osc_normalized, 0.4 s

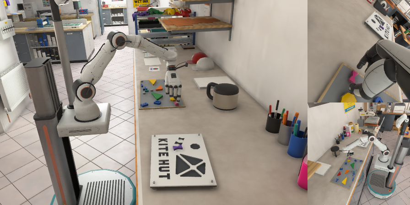R 644 127 51, 0 0 -100, 0 -100 0, 31, tips 21 30 177, 22 103 178, 9 61 106, -14 57 94, -31 56 84. Base. Camera 378 -1397 764, 6 90 -43, 100 -9 -4

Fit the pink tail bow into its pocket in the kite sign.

[0.003, 0.000, -0.107, -0.001, 0.001, -0.013, 0.69, 0.000, 0.044, 0.000, -0.001, -0.056, 0.001, 0.000, 0.000, 0.000, 0.000, 0.000, 0.000, 0.000, 0.000, 0.000, 0.000, 0.000, 0.000]
